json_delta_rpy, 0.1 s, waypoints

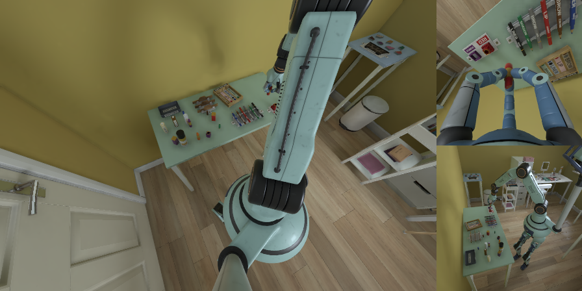R 277 -479 192, 13 -20 -97, 97 22 9, 9, tips 0 -13 145, 10 6 146, -11 7 146. Base. Camera 17 165 744, 34 -33 -88, -70 -72 0

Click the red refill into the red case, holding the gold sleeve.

{"arm": {"position": {"x": -32.0, "y": -79.7, "z": -43.7}, "rotation": {"roll": 9.3, "pitch": 6.8, "yaw": 0.4}, "grip": 0.24, "thumb": {"thumb_x": 0.0, "thumb_y": 29.0, "thumb_z": -20.0}, "index": {"index_x": -35.9, "index_y": -21.0, "index_z": -35.0}, "middle": {"middle_x": 36.2, "middle_y": -22.7, "middle_z": -35.0}}, "base": {"forward": -0.2, "left": -0.3, "turn_left": 0.0}}
